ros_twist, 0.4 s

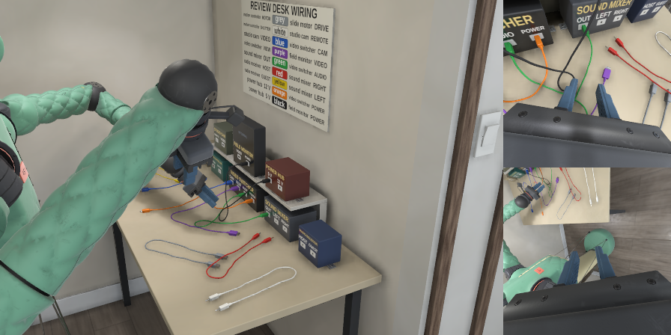R 437 -567 546, 8 52 -85, 16 -85 -50, 30. L 748 124 100, 58 -38 -72, -56 -83 -1, 34. Base. Camera 199 -1352 890, 40 83 -39, 90 -44 -1

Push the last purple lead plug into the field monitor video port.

right_twist: {linear: {x: 0.001, y: 0.000, z: -0.001}, angular: {x: 0.00, y: 0.00, z: 0.00}}
right_gripper: {position: 0.030}
left_twist: {linear: {x: -0.045, y: -0.102, z: -0.052}, angular: {x: -0.03, y: -0.03, z: -0.25}}
left_gripper: {position: 0.034}
cmd_vel: {linear: {x: 0.000, y: 0.000}, angular: {z: 0.000}}
